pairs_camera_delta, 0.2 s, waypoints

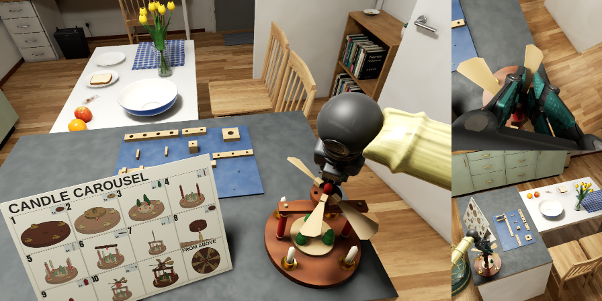R 235 43 607, 26 35 90, 87 31 -38, 15. Base. Camera 698, -4 -73 -69

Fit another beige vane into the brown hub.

position x=+0 y=+0 z=+0 rotation rx=+0.0 ry=+0.0 rz=-0.1 grip=+12 | base forward=+0 left=+0 turn_left=+0.0
